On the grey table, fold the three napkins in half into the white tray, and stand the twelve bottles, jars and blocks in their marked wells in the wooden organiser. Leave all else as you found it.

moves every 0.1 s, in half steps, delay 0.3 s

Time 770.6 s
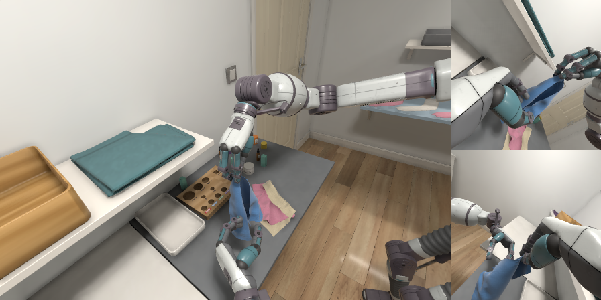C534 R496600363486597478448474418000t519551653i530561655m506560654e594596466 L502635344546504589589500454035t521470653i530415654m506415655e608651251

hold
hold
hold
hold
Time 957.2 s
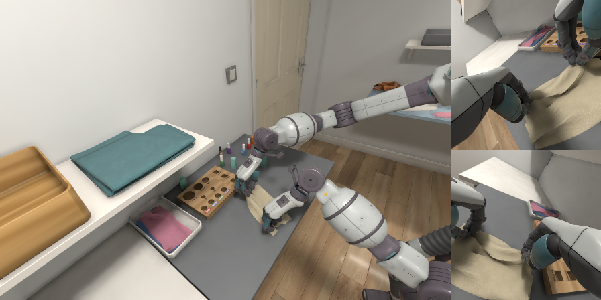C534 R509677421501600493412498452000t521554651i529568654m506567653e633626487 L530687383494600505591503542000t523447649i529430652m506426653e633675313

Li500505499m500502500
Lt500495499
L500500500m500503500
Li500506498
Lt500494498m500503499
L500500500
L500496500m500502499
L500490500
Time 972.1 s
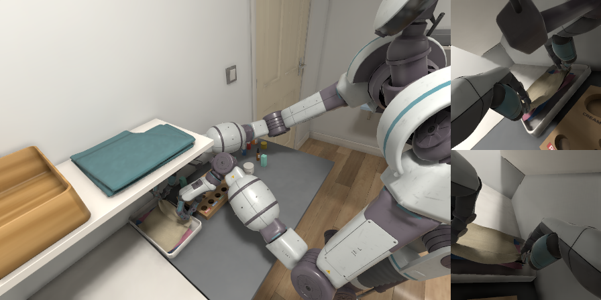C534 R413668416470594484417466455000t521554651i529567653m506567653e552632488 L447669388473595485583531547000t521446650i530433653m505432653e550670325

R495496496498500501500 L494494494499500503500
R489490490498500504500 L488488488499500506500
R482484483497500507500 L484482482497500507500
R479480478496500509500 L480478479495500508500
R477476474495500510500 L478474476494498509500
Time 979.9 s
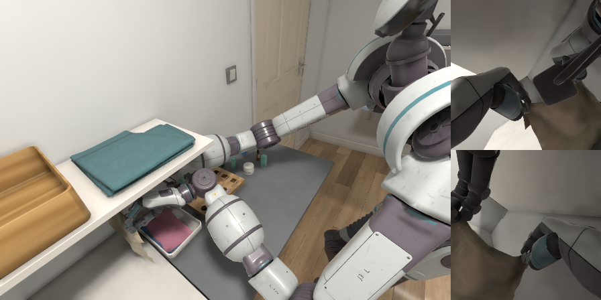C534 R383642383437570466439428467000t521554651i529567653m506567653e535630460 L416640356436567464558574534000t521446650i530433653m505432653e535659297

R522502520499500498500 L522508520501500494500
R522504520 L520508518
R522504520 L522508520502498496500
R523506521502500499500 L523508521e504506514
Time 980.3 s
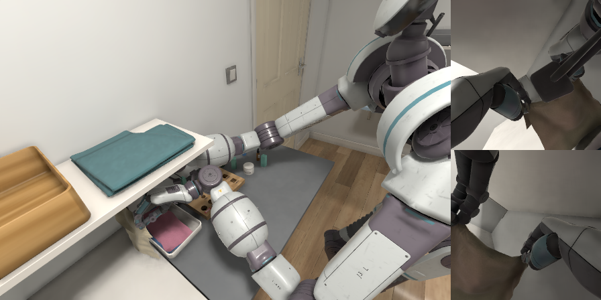C534 R388643388437570466439428467000t521554651i529567653m506567653e539634464 L421641360438570464561572534000t521446650i530433653m505432653e537661300

R521506522 L521506522501500497500
R522504520 L520506521501500497500
R522504520501500497500 L521506522502500496500
R521506522 L521506522
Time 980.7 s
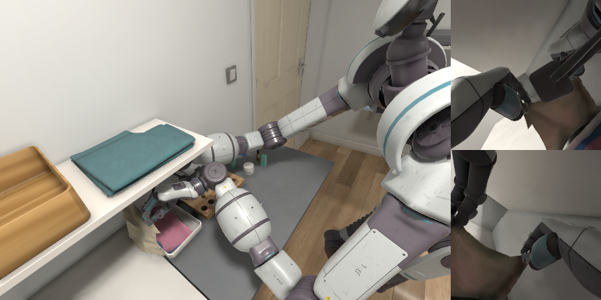C534 R392644392437570466438429467000t521554651i529567653m506567653e544637468 L426643365439571465562570535000t521446650i530433653m505432653e538662303

R521504522 L521506522502500496500
R521504522 L521506522
R520504521501498497500 L520504521
R518504517 L518504517502500499500
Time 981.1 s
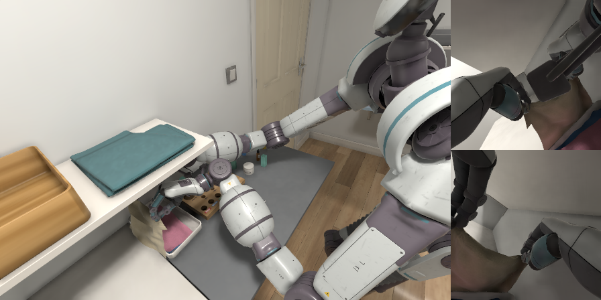C534 R397645397438571467437430466000t521554651i529567653m506567653e548639472 L430644369441573466563568536000t521446650i530433653m505432653e540664307

R512502516 L513502513e500500507
R509504511 L509504511501500497500
R505500504
hold
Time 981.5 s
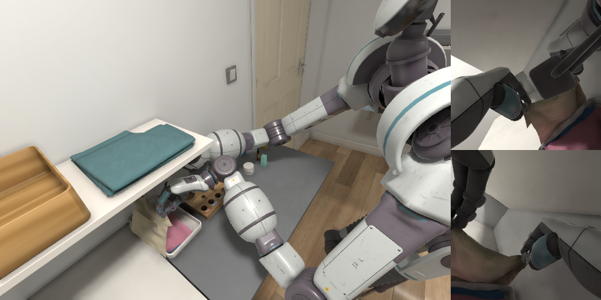C534 R400646400439572466437431466000t521554651i529567653m506567653e551639476 L434645373441574467564567537000t521446650i530433653m505432653e541665309

hold
hold
hold
hold
R502502503 L505502504
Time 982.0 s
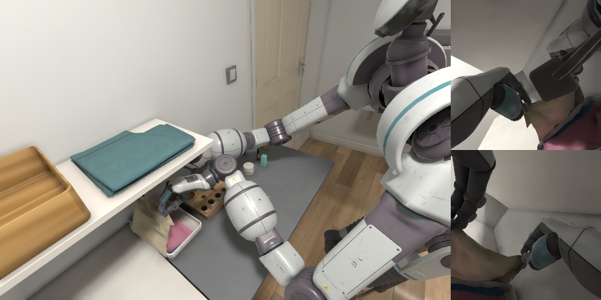C534 R401646401439572466437431466000t521554651i529567653m506567653e552639478 L434646374442575467565567537000t521446650i530433653m505432653e541665310

R507504507502502499500 L509504506
R512506512 L512506512502500499500
R514506515502500496500 L514508515502500496500
R515506517 L518508517502500496500
R515508517502500496500 L518510517502500496500
R517510516502500496500 L517510516
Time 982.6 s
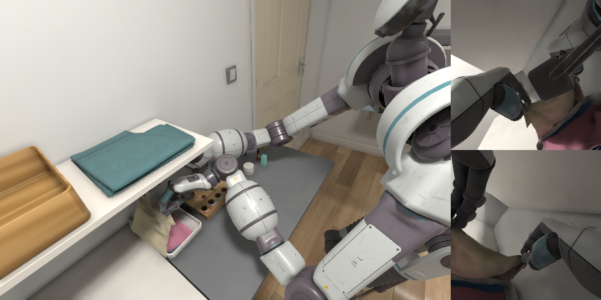C534 R403647403440573468436431466000t521554651i529567653m506567653e554640479 L436646375443575467565566538000t521446650i530433653m505432653e542666312

R515508517502500496500 L515508517501500497500
R515508517 L515508517502500496500
R514508515501500497500 L515508517502500496500
R513506513502500496500 L512508512
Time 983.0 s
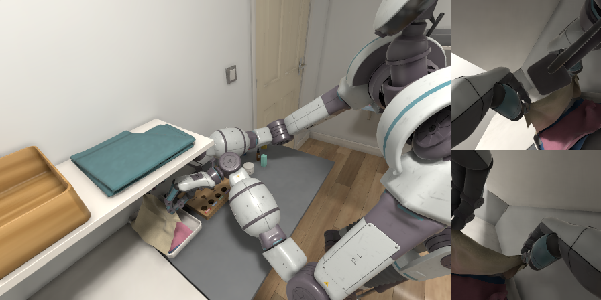C534 R406649407442575469434434464000t521554651i529567653m506567653e557641482 L440648379444577468567564538000t521446650i530433653m505432653e544667315

R508504509 L507506507e498500501
L504502502
hold
hold
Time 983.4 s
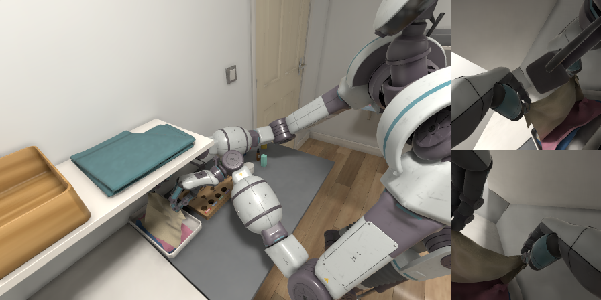C534 R409650410443577470433436464000t521554651i529567653m506567653e559641485 L443650382446578469568562539000t521446650i530433653m505432653e545668317

hold
R500504500499500498500 L500504500501500497500
R501508497501500497500 L500508500502500496500
R501512497502500496500 L501514497503500493500
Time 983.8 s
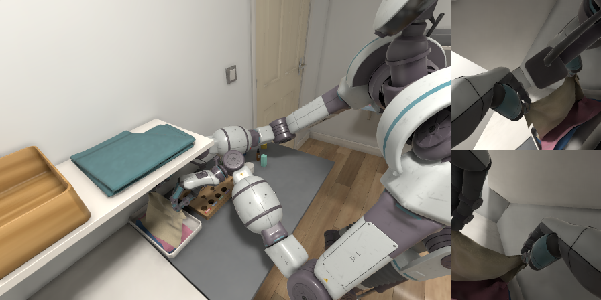C534 R409651410443577470433436463000t521554651i529567653m506567653e559641485 L443650382446578469568562539000t521446650i530433653m505432653e545668316

R501516494503500493500 L500518496503502493500
R501518494503498493500 L500518496503502493500
R501518494503498493500 L501520494505500492500
R501518497503500493500 L501518494505500492500
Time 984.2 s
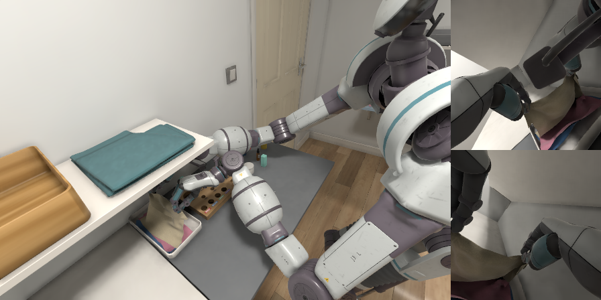C534 R409653410446579471431438463000t521554651i529567653m506567653e558641484 L443653382449581471570559540000t521446650i530433653m505432653e546668317

R501518497503500493500 L501518497503500493500
R501514497503500493500 L501514497502500496500
R501508497 L499510498502500496500
hold
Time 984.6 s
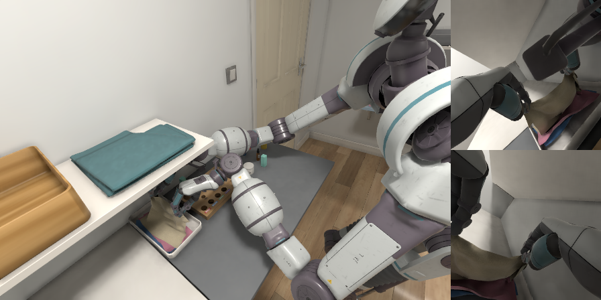C534 R410657409450582472428442461000t521554651i529567653m506567653e557640483 L443657381453584473573554541000t521446650i530433653m505432653e548669316

L500500500
R500500500
hold
hold
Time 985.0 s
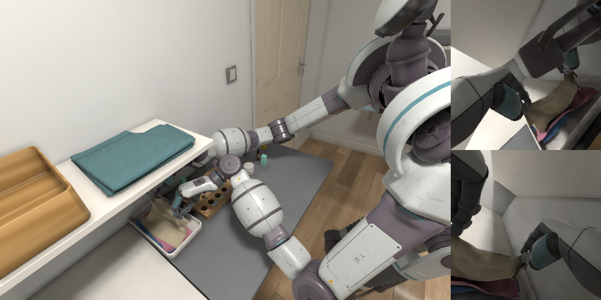C534 R410658408451583473427444461000t521554651i529567653m506567653e557640483 L443658381454585474574552542000t521446650i530433653m505432653e548669317

R501502502502500499500 L502502503
R505506504502500496500 L506506506501500497500
R510508508503500493500 L510510508504500495500
R511510510503500493500 L511510510503500493500e501500506
R512512512505500492500 L511510510503500493500
R512514512505500492500 L511512510503500493500
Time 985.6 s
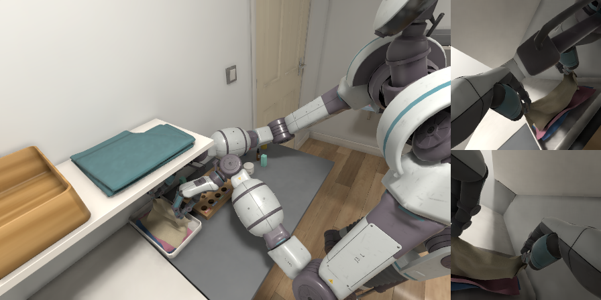C534 R411659409453584474426446460000t521554651i529567653m506567653e557640484 L445660382456586475575550542000t521446650i530433653m505432653e549670318

R511514510505500492500 L511514510505500492500
R511512510505500492500 L511512510505498492500
R511510510505500492500 L511510510503498493500
R512512512503500493500 L512512512503500493500
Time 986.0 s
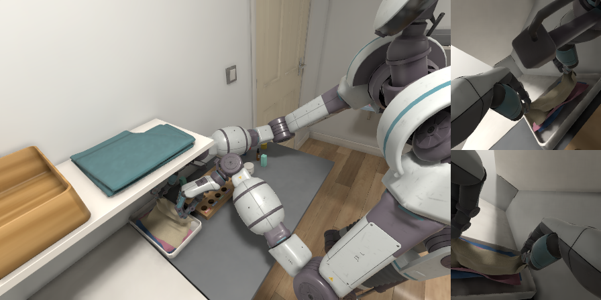C534 R414662412458587477423451458000t521554651i529567653m506567653e558639485 L447662384460589478578546544000t521446650i530433653m505432653e550670319

R511512510503500493500 L512512512503500493500
R511512510505500492500 L511512510503500493500
R507508507 L509508506504500495500
R506506506502500496500 L506506506
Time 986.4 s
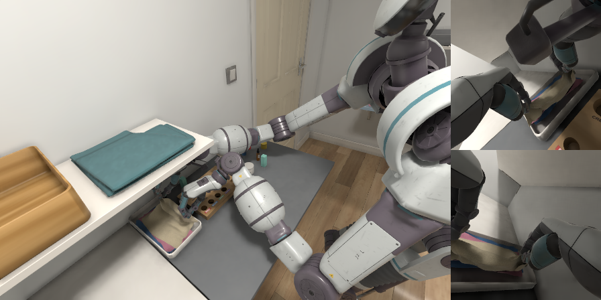C534 R416665414462590479421456457000t521554651i529567653m506567653e559639487 L450665386465591480579541545000t521446650i530433653m505432653e552671322

hold
R501500502
hold
hold
